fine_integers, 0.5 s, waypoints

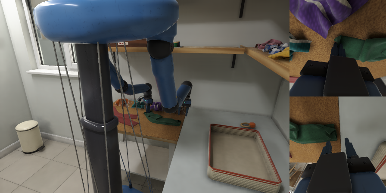R 538 -185 872, -2 7 -100, 30 -95 -7, 45. L 591 152 794, -2 -2 -100, -58 -81 3, 5. Base. Camera -633 -570 1460, 80 49 -35, 52 -85 -2
53833,-18541,87193,-30353,-4657,142,4513,59061,15162,79403,29657,-9541,-137,506,0,0,0

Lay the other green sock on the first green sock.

53884,-18535,87155,-30352,-4657,153,4513,58216,14348,81722,29641,-9538,-213,0,5,-5,-1
